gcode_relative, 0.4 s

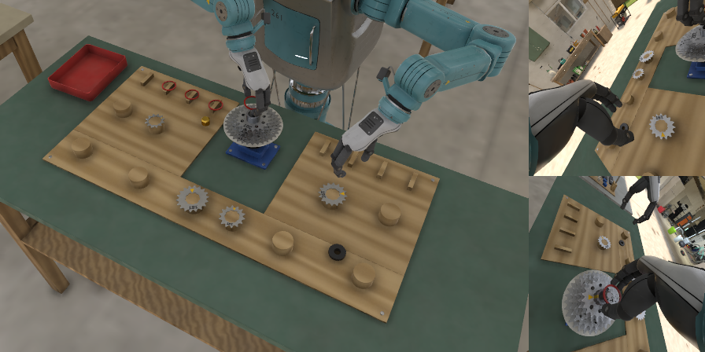R 500 138 173, -2 -14 -99, 42 90 -14, 38, tips 15 19 124, 24 73 126, 6 73 125. L 530 430 188, 0 0 -100, -94 35 0, 51, tips 15 -13 125, 24 -80 126, 6 -80 125. Base. Camera 1160 662 960, -50 -36 -79, -61 79 2

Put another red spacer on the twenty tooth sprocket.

T1 G91 G1 X0.7 Y3.0 Z-22.9 A-0.4 B0.3 C0.0 S35.0
T2 G91 G1 X0.0 Y0.0 Z0.0 A0.0 B0.0 C0.0 S51.9
